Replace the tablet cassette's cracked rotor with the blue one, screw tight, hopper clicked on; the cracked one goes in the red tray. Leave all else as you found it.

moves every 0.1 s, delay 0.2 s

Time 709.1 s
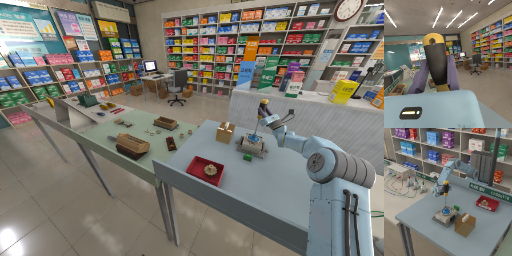C531 R600566416461440570588500548036e596566308

R501502500500505500500
R502502500500508500500
R500500501500500500500
R500500501
hold
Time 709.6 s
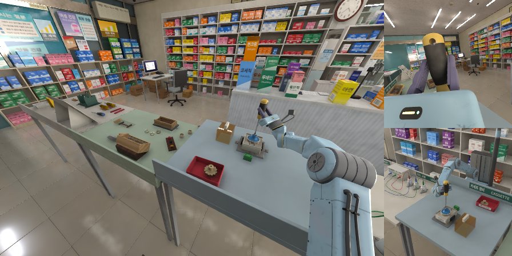C531 R600566416462440570588499547036e596566308

hold
hold
R500490500
R503481499499501500500
R517485495491507502500
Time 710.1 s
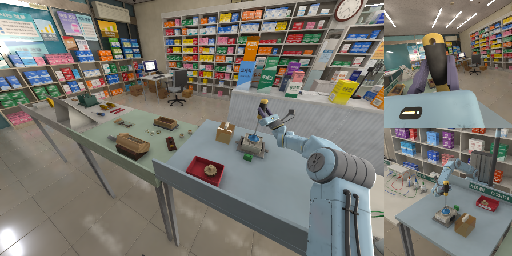C531 R600564416462440571588499547036e595565307

R532498491483513505500
R543509488478518508500
R545518488475520510500
R544524487474520512500
R543527486474521513500
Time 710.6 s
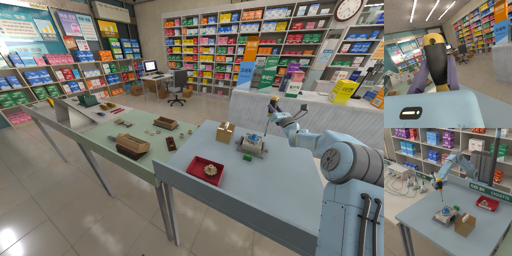C531 R617565411487463592596520521036e590551297

R542531486474522514500
R540533485475522514500
R536534486475520514500
R534535487475519514500
R530534488477518512500
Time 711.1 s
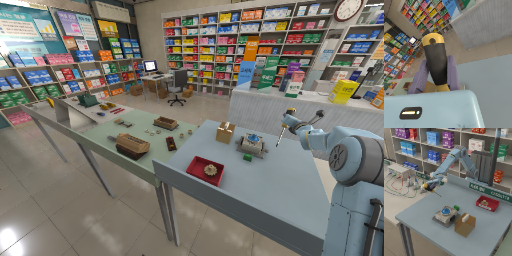C531 R641583402531516594583543465036e584543291

R525532489479516510500
R523532490480515508500
R525534489479514507500
R523536490479513507500
R522539489478513506500
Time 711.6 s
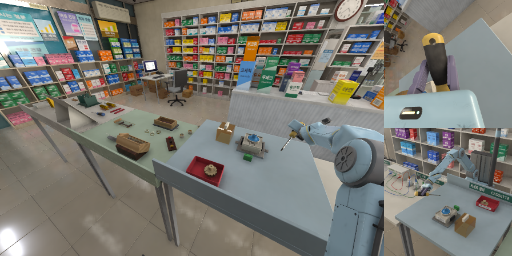C531 R654601396549555568561533428036e592548292

R520542491479512504500
R517542493480510501500
R515539493483507499500
R511534495487505498500
R507528497491503498500
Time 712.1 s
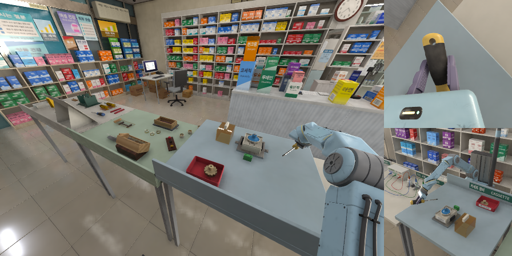C531 R664623392556576534546506411036e599563303

R503521499
R501516499499500500500
R500510499
R500506500
hold
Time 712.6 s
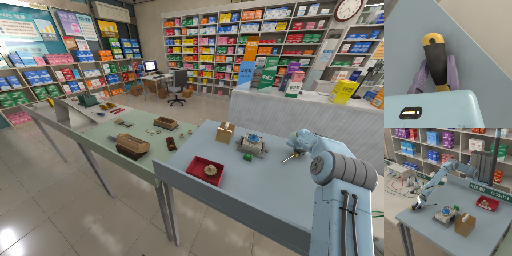C531 R666633391557577528544500410036e600569308

hold
R500501500500500500511
hold
R501501499
hold
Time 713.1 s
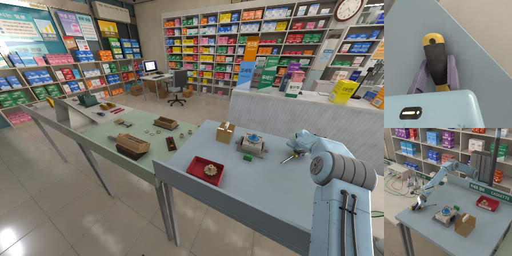C531 R666633391558577529544500410047e600569308

R501499499
hold
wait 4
R499500500
hold
hold
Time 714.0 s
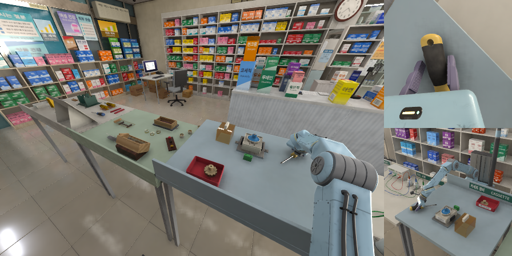C531 R666633391558577529544500410047e600569307

hold
R500493501
R500485501
R500477500
R497474498500500501504
R480476495499502503500
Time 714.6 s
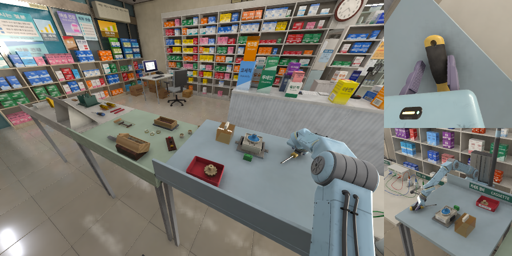C531 R666627391558577529544500410047e599568307

R459482492498503505507
R444486490498501506500
R440489488499499505506
R438492488500496502500e465467483
R438495489501492500505e465470482
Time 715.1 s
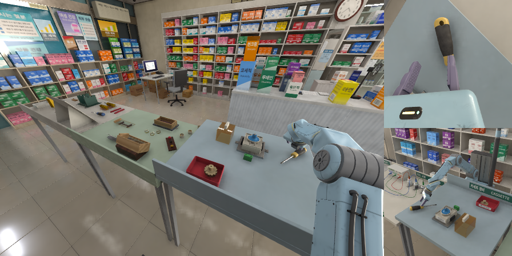C531 R647618387552581526543502410059e588553300

R439497489502488498500
R440497490502485496500
R439499491504482494500
R442501492505480493500
R453502494505482494500
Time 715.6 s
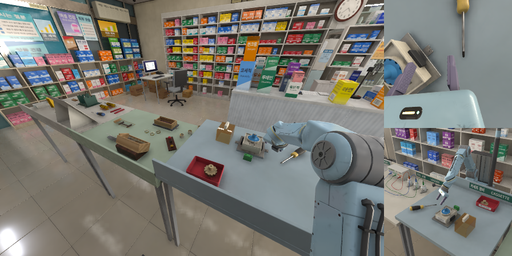C531 R610615382548577542564502423068e569538289

R466503497505485495500
R472504498505487495500
R474503497504488496500
R481503498503490497500
R487505498503493498500
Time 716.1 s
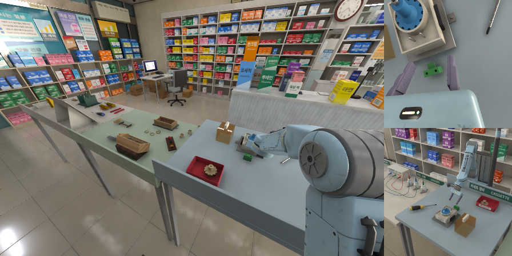C531 R592617380541568561582501443068e555533284

R491504499502495499500
R495501500
hold
hold
R501506503501500500494
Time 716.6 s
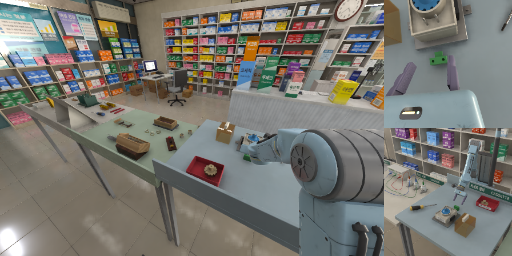C531 R586618379537565567588500452068e553533283

R501513507501500500488
R500520509
R499522509500500499500
R500519505
R500513502500500500491
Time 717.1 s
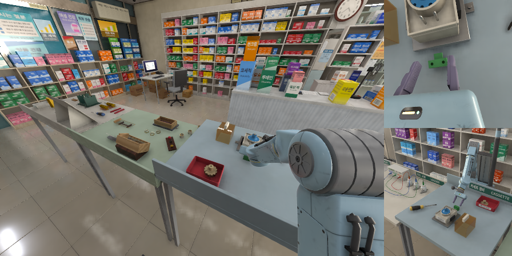C531 R586624382537564567588500452056e557537289

R499506500
R498502501
R498500501
hold
hold
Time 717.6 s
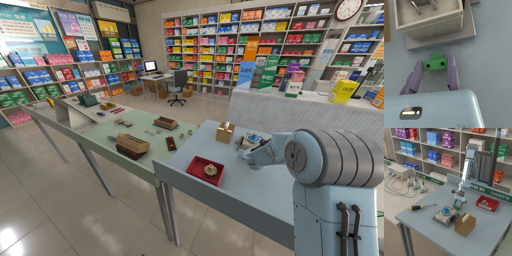C531 R586629383537564567588500452047e558538292

R500500500500500500460
R500500500500500500460
R500500500500500500460
R500500500500500500490
R500500500500500500490
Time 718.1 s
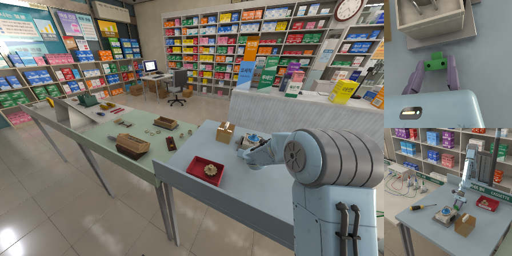C531 R586629383537564567588500452043e558538292

R500500500500500500490
hold
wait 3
R500492500
R500484500
R502480502
